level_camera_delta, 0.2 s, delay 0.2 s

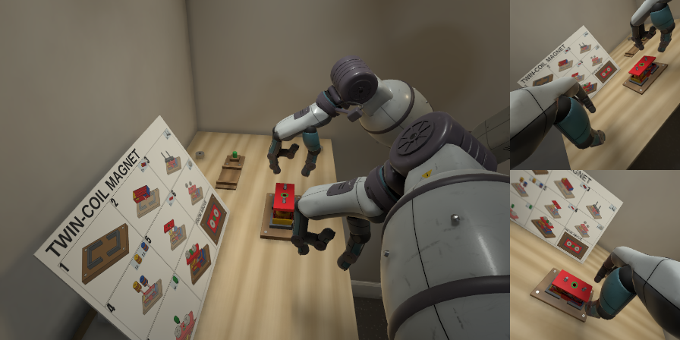R 91 449 713, -1 100 0, -99 -1 13, 31, tips 21 23 153, 22 93 155, 9 54 93. L 115 417 402, 0 100 0, 90 1 -43, 29, tips 22 -24 154, 22 -92 155, 9 -54 92. Base. Camera 570, 0 54 84, 100 0 0

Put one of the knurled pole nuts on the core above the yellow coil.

R547512611500510500493t500503500i501497500m499500500 L501500500500500500501t500500500i500500500m500499500 B500500500
